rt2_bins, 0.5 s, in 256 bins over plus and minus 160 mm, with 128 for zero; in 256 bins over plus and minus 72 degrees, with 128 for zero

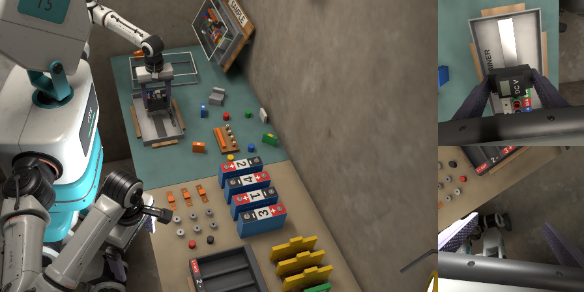R 290 -330 267, 0 0 -100, -42 -91 0, 128. L 289 380 101, 0 0 -100, -97 -26 0, 75. Base. Camera 421 -806 1187, 7 66 -75, 100 -4 6

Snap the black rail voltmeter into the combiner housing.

0 128 128 128 128 128 128 0 127 128 112 128 128 128 123 128 128 128
